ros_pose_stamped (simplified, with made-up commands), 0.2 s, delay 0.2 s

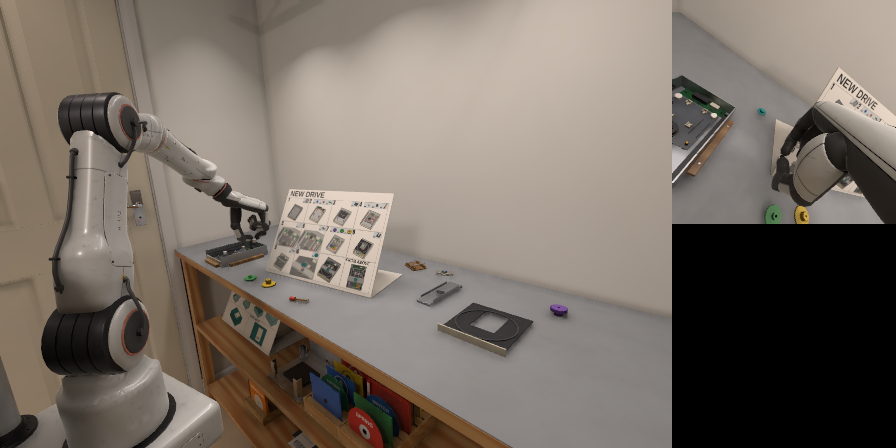R 640 250 110, 6 -4 -100, 94 -34 7, 0, tips 24 52 155, 26 80 158, 9 63 94, -14 59 84, -31 58 76. Base. Camera -138 -609 419, 81 54 -23, 54 -84 -7
pose: {position: {x: 0.6398, y: 0.2498, z: 0.1095}, orientation: {x: 0.819, y: 0.573, z: 0.015, w: 0.033}}
gripper: {position: 0.0000}
thumb: {thumb_x: 0.0245, thumb_y: 0.0519, thumb_z: 0.1552}
index: {index_x: 0.0257, index_y: 0.0796, index_z: 0.1580}
middle: {middle_x: 0.0094, middle_y: 0.0626, middle_z: 0.0941}
ring: {ring_x: -0.0144, ring_y: 0.0587, ring_z: 0.0841}
little: {little_x: -0.0308, little_y: 0.0577, little_z: 0.0759}
base: {forward: 0.0000, left: 0.0000, turn_left: 0.000}

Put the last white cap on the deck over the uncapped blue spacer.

pose: {position: {x: 0.6634, y: 0.3562, z: 0.0790}, orientation: {x: 0.820, y: 0.571, z: 0.018, w: 0.030}}
thumb: {thumb_x: 0.0252, thumb_y: 0.0562, thumb_z: 0.1529}
index: {index_x: 0.0263, index_y: 0.0752, index_z: 0.1560}
middle: {middle_x: 0.0093, middle_y: 0.0627, middle_z: 0.0941}
ring: {ring_x: -0.0137, ring_y: 0.0583, ring_z: 0.0843}
little: {little_x: -0.0299, little_y: 0.0576, little_z: 0.0764}
base: {forward: 0.0001, left: 0.0001, turn_left: 0.000}
